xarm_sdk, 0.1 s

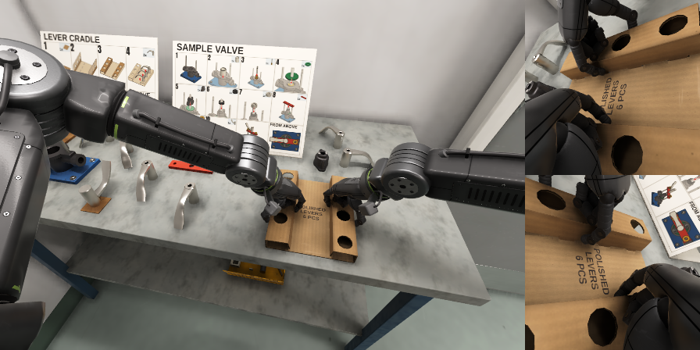R 504 -96 900, -9 -9 -99, 70 71 -12, 43, tips 9 1 99, 14 78 100, 5 37 63, -8 34 56, -18 33 50. L 474 37 900, -8 9 -99, -67 73 12, 43, tips 8 -1 99, 14 -78 101, 5 -37 62, -8 -33 56, -18 -33 50. Base. Camera 134 16 1348, 71 14 -69, 20 -98 0
right.set_servo_cartesian([503.9, -96.0, 899.8, -173.1, 0.0, 135.5])
right.set_gripper_position(455)
right.move_thumb(9.5, 1.4, 99.1)
right.move_index(13.6, 77.5, 100.3)
right.move_middle(5.2, 36.7, 62.6)
right.move_ring(-8.4, 33.6, 55.7)
right.move_little(-18.0, 32.7, 50.4)
left.set_servo_cartesian([474.3, 36.6, 899.7, 173.1, -0.1, -137.3])
left.set_gripper_position(456)
left.move_thumb(8.1, -1.3, 99.3)
left.move_index(13.8, -77.7, 100.6)
left.move_middle(5.0, -36.5, 62.4)
left.move_ring(-8.2, -33.5, 55.8)
left.move_little(-18.1, -32.7, 49.6)
base.move(0.0, 0.0, 0.0)

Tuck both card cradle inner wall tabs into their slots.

right.set_servo_cartesian([504.0, -97.7, 896.7, -172.6, -0.3, 132.3])
right.set_gripper_position(418)
right.move_thumb(25.0, 2.4, 98.1)
right.move_index(8.3, 72.8, 100.0)
right.move_middle(5.5, 36.6, 62.7)
right.move_ring(-8.7, 33.6, 55.8)
right.move_little(-17.0, 32.8, 50.1)
left.set_servo_cartesian([474.3, 38.4, 896.7, 172.6, 0.1, -133.2])
left.set_gripper_position(293)
left.move_thumb(23.3, -2.9, 98.5)
left.move_index(9.2, -71.9, 100.4)
left.move_middle(5.1, -36.5, 62.3)
left.move_ring(-8.2, -33.6, 55.4)
left.move_little(-17.8, -32.7, 50.0)
